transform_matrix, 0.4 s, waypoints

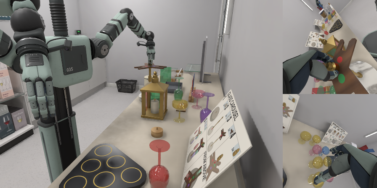R 486 -362 350, 0 0 -100, 87 -50 0, 81, tips 13 -10 103, 18 89 104, 3 90 105, -11 90 102. L 210 564 280, 1 0 -100, -62 78 -1, 23, tips 13 -21 104, 20 -56 105, 5 -57 105, -9 -36 47. Base. Camera 881 -579 513, -52 79 -33, 84 54 -1
right matrix: 0.500 0.866 -0.004 0.486 0.866 -0.500 -0.004 -0.362 -0.006 -0.001 -1.000 0.350; gripper: 0.081; thumb: 0.013 -0.010 0.103; index: 0.018 0.089 0.104; middle: 0.003 0.090 0.105; ring: -0.011 0.090 0.102
left matrix: -0.783 -0.622 0.012 0.210 -0.622 0.783 0.002 0.564 -0.011 -0.006 -1.000 0.280; gripper: 0.023; thumb: 0.013 -0.021 0.104; index: 0.020 -0.056 0.105; middle: 0.005 -0.057 0.105; ring: -0.009 -0.036 0.047
base: 0.000 0.000 0.000

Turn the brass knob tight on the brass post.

right matrix: 0.500 0.866 -0.004 0.486 0.866 -0.500 -0.003 -0.363 -0.004 -0.002 -1.000 0.349
left matrix: -0.585 -0.811 0.011 0.211 -0.811 0.585 0.004 0.564 -0.009 -0.007 -1.000 0.280; gripper: 0.026; index: 0.020 -0.059 0.105; middle: 0.005 -0.060 0.105
